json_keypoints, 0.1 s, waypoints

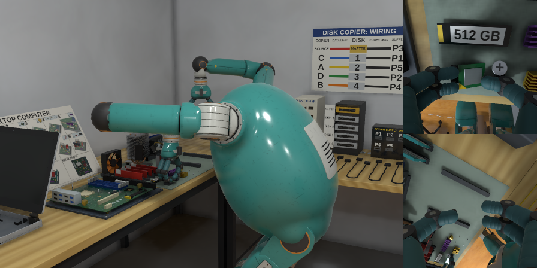R 379 -364 180, 0 0 -100, -91 -43 0, 30, tips 0 -24 130, 12 23 131, -12 23 131. L 329 39 9, 0 6 -100, -11 -99 -6, 28, tips 0 23 130, 12 -22 131, -12 -22 131. Base. Camera -416 1470 500, 39 -90 -19, -92 -40 -1
{"right": {"points": [379.0, -363.8, 299.8, 401.8, -353.6, 179.7, 356.3, -375.0, 179.8], "thumb": [0.0, -24.1, 129.6], "index": [11.5, 22.9, 130.7], "middle": [-11.5, 23.5, 130.6]}, "left": {"points": [328.3, 32.0, 129.0, 326.1, 15.3, 7.7, 331.4, 63.3, 10.7], "thumb": [0.0, 23.5, 129.6], "index": [11.5, -22.0, 130.6], "middle": [-11.5, -21.8, 130.5]}, "base": [0.0, 0.0, 0.000]}

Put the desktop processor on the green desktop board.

{"right": {"points": [378.7, -364.1, 299.6, 401.8, -352.8, 179.6, 355.8, -374.8, 179.5], "thumb": [0.0, -24.7, 129.4], "index": [11.5, 23.0, 130.4], "middle": [-11.5, 24.1, 130.7]}, "left": {"points": [329.2, 30.8, 137.6, 327.1, 14.5, 16.3, 332.3, 62.0, 19.3], "thumb": [0.0, 22.8, 129.9], "index": [11.5, -21.2, 130.5], "middle": [-11.5, -21.2, 130.7]}}
